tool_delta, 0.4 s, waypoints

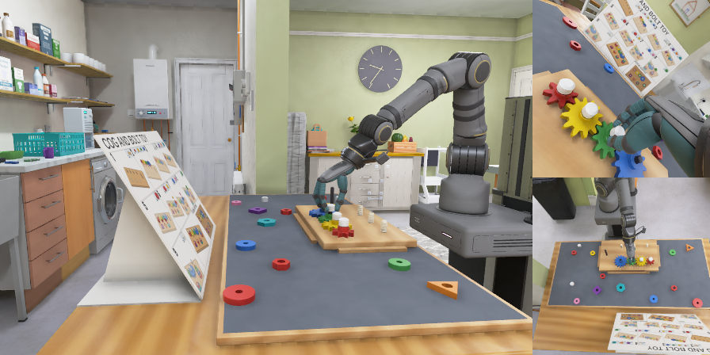R 158 194 846, -1 100 -2, -100 -1 -9, 15, tips 12 24 105, 18 51 105, 3 54 105. Base. Camera 265, 0 14 99, 100 -1 0

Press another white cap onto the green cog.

R498499485502499500508t500497500i500505500m500504500
